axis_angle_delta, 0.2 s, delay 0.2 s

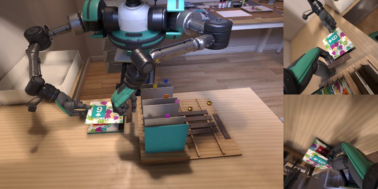R 494 -152 59, -15 98 -11, -1 -11 -99, 0, tips 15 40 124, 24 52 125, 6 53 125, -10 42 56, -22 42 51. L 539 37 110, -4 23 -97, -16 96 24, 17, tips 15 -31 124, 24 -63 126, 6 -63 125, -11 -42 56, -22 -41 51. Base. Camera 990 154 570, -76 -11 -64, -12 99 -3

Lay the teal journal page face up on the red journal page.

right position: 0.0 0.0 -0.5; rotation: -0.96 -0.23 -0.18 2.0; thumb: 0.2 1.5 -0.5; index: -0.2 -0.9 -0.4; middle: 0.0 -0.5 -0.2; ring: 0.0 0.0 0.0; little: 0.0 0.0 0.0
left gripper: 0.3; thumb: 0.1 -1.5 -0.5; index: -0.1 0.8 -0.2; middle: 0.0 0.7 -0.2; ring: 0.0 0.0 0.0; little: 0.0 0.0 0.0
base: 0.0 0.0 0.0
